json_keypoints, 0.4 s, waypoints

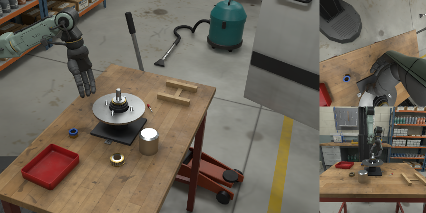R 491 -131 125, 24 -71 -67, 3 69 -72, 39, tips 19 26 149, 27 84 150, 5 85 150, -16 84 145. Base. Camera 681 -1312 898, 7 81 -58, 100 -6 4
{"arm": {"points": [461.5, -46.3, 204.8, 489.7, -151.5, 146.3, 491.6, -110.3, 103.5], "thumb": [19.1, 26.0, 149.0], "index": [26.8, 83.8, 150.4], "middle": [5.0, 85.2, 150.3], "ring": [-16.2, 84.0, 145.3]}, "base": [0.0, 0.0, 0.000]}

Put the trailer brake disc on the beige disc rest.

{"arm": {"points": [486.7, -22.0, 160.0, 548.2, -118.3, 117.3, 537.2, -99.1, 80.1], "thumb": [19.2, 34.8, 148.5], "index": [26.8, 76.0, 150.4], "middle": [5.0, 77.2, 150.3], "ring": [-16.2, 77.2, 145.4]}, "base": [-0.1, 0.0, 0.000]}
